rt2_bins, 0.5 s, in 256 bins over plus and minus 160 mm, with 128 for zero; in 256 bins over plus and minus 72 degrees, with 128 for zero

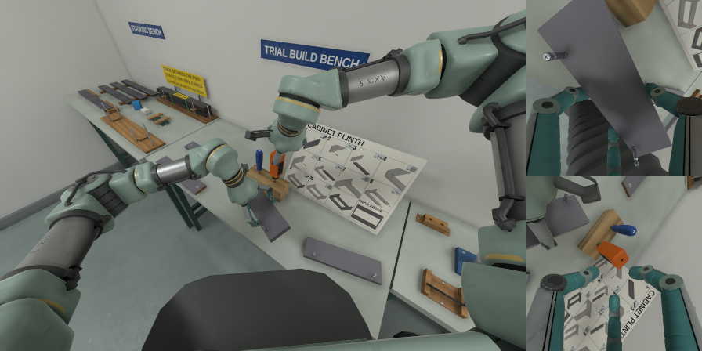R 534 -92 298, 55 -2 -84, 74 -45 50, 50, tips 0 -33 147, 28 17 146, -28 17 146. L 435 -11 126, -7 -39 -92, 41 -85 33, 83, tips 0 56 146, 40 -24 146, -39 -24 146. Base. Camera 108 -5 621, 70 -5 -71, -7 -100 0

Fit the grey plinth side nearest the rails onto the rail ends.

0 66 163 146 111 128 183 165 128 128 128 128 128 128 128 128 128 141 138 190 98 121 60 133 128 128 128 128 128 128 128 128 128 128 128 128
